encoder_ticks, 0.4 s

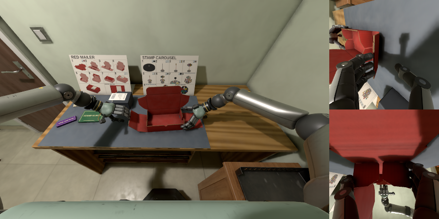R joints 71 49 -85 87 -50 31 -56, 558 -115 49, -4 78 -63, -99 -10 -5, 126, tips 0 -82 142, 23 58 147, 0 65 147, -23 64 147. L joints 93 65 -110 96 -43 32 46, 543 244 77, 7 -68 -73, -7 73 -68, 50, tips 0 34 145, 23 -33 147, 0 -33 147, -23 -28 145. Torso joints 735. Base. Head 0 48. Camera 132 2 611, 67 0 -74, 0 -100 0
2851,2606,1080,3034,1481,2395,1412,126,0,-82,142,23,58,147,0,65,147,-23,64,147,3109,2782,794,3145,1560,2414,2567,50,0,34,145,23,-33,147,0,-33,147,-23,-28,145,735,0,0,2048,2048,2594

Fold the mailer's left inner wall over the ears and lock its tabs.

2848,2596,1078,3029,1482,2398,1412,115,0,-68,148,23,55,148,0,53,149,-23,57,148,3172,2712,792,3207,1512,2331,2672,50,0,34,145,23,-33,147,0,-33,147,-23,-35,147,739,0,0,2048,2048,2594
